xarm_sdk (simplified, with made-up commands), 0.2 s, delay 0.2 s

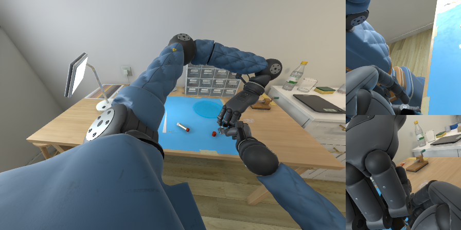R 478 351 114, -15 83 -54, 98 17 0, 23, tips 18 26 124, 25 66 124, 6 65 124, -14 43 56. L 475 351 153, -1 0 -100, 97 25 -1, 24, tips 17 -18 124, 26 -74 125, 6 -44 75, -13 -40 67. Camera 153 84 472, 24 74 -62, 95 -31 0
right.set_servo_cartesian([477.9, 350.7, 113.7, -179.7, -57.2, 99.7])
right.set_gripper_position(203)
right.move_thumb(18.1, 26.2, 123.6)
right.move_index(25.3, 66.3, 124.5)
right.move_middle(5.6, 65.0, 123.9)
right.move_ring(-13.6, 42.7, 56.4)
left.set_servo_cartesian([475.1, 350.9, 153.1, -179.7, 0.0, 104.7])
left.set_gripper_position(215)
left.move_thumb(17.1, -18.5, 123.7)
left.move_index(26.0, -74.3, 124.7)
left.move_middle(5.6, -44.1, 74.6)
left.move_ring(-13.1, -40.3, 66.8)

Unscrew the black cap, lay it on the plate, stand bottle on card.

right.set_servo_cartesian([477.8, 350.7, 113.8, -179.7, -57.2, 99.7])
right.set_gripper_position(75)
right.move_thumb(23.8, 66.9, 105.0)
right.move_index(23.4, 45.5, 116.4)
right.move_middle(5.6, 46.9, 115.8)
right.move_ring(-13.5, 42.8, 56.4)
left.set_servo_cartesian([473.4, 350.8, 153.9, -180.0, 0.0, 83.1])
left.set_gripper_position(214)
left.move_thumb(17.2, -18.8, 123.7)
left.move_index(26.3, -74.9, 124.6)
left.move_middle(5.6, -44.1, 74.7)
left.move_ring(-13.2, -40.5, 66.7)
